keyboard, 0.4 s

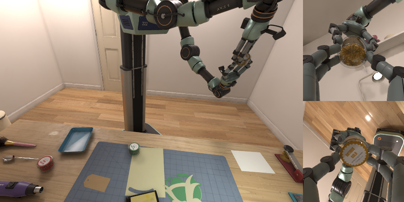R 372 114 576, 20 87 45, -71 45 -54, 46, tips 0 -31 145, 12 33 146, -12 30 146. L 379 147 590, -15 -83 -54, -91 33 -26, 42, tips 0 29 145, 12 -29 146, -12 -30 146. Camera 542, 2 51 86, 100 -4 0

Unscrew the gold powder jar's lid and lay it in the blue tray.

R> x15 L> x15
